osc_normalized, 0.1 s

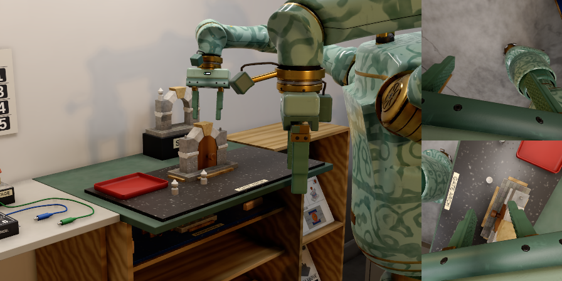R 510 -241 181, 3 25 -97, 100 -9 1, 50. L 320 440 229, 0 0 -100, 0 -100 0, 110. Base. Camera 378 1256 468, 8 -97 -23, -100 -8 0

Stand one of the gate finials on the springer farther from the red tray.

[0.007, 0.071, -0.052, -0.092, 0.002, 0.164, 0.09, 0.000, 0.000, 0.000, 0.000, 0.000, 0.000, -1.00, 0.000, 0.000, 0.000]
